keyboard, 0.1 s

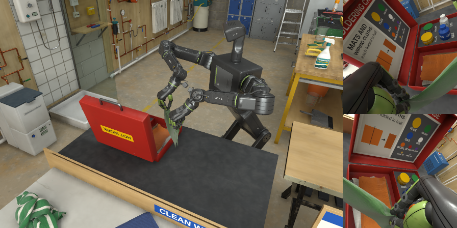R -31 782 1220, 2 100 -6, -90 -1 -43, 0, tips 16 27 124, 22 41 122, 6 42 123, -10 43 56, -22 42 51. L 29 778 1037, -2 100 4, 99 1 15, 0, tips 16 -29 123, 22 -43 123, 6 -42 123, -11 -43 56, -22 -42 51. Base. Camera 996, 0 56 83, 100 -1 0

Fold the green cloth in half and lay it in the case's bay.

R> x1 B 1 -5 -2.1
